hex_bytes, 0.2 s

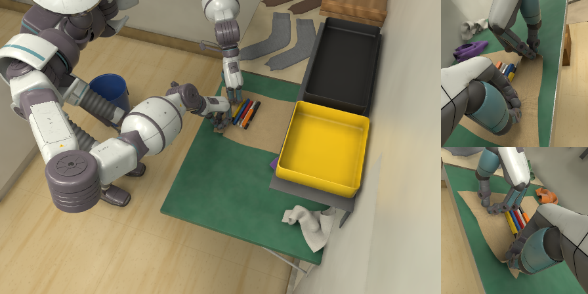R -23 1093 857, 5 100 2, 92 -5 39, 0, tips 18 51 154, 30 61 154, 4 59 153. L 29 1100 991, -1 100 2, -31 -2 95, 1, tips 23 -51 149, 30 -70 151, 6 -74 152. Base. Camera 1918, -1 83 56, 100 1 0

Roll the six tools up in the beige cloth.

800800800800800800FFF8008008008008008008008008008017FB7F3808800801EB77FC7BC7FF7F78367FB800844805800800800
